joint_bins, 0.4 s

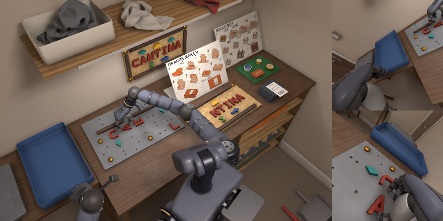R joints 79 23 -64 53 96 -76 -50, 674 -113 55, 0 0 -100, 26 97 0, 33, tips 15 14 124, 15 80 126, 6 43 74, -10 41 66, -21 39 59. L joints 116 82 -68 134 97 -99 53, 360 301 253, 0 0 -100, -100 0 0, 96, tips 15 12 123, 21 -106 124, 4 -106 125, -13 -107 122, -28 -104 102. Torso joints 572. Base. Camera -139 368 1246, 45 -46 -76, -74 -67 -3

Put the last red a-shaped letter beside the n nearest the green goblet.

121 128 128 128 126 133 125 87 128 128 128 128 128 128 128 128 128 128 128 128 128 128 128 128 128 128 128 128 128 128 255 128 128 128 128 128 128 128 128 128 128 128 128 128 128 128 128 128 128 128
